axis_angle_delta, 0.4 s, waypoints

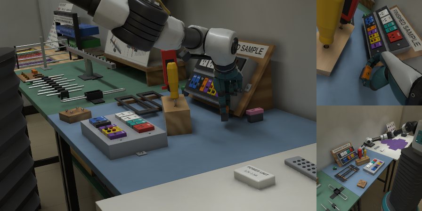R 388 -619 58, 0 0 -100, 100 -6 0, 40, tips 16 20 124, 24 75 125, 6 75 125, -10 40 59, -21 40 54. Base. Camera -1062 -642 455, 96 14 -25, 12 -99 -10

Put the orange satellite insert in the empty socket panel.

position: -1.0 0.8 1.7; rotation: -0.11 -0.02 -0.99 10.1; gripper: 2.5; thumb: 0.1 1.6 -0.4; index: -0.1 -0.8 -0.1; middle: 0.0 -0.8 -0.2; ring: 0.0 0.1 -0.3; little: 0.0 0.1 -0.2
base: 0.0 0.0 0.0
